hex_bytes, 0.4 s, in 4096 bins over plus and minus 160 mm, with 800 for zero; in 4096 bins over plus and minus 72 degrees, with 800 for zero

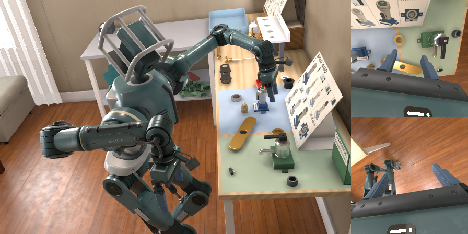R -104 696 678, 0 100 0, -34 0 -94, 110. L 312 791 1265, 19 98 -11, -39 -3 -92, 59. Base. Camera 1023, -7 55 83, 99 13 0

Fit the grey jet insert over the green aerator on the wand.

800800800800800800000926CAA8447E887B85276C800800800
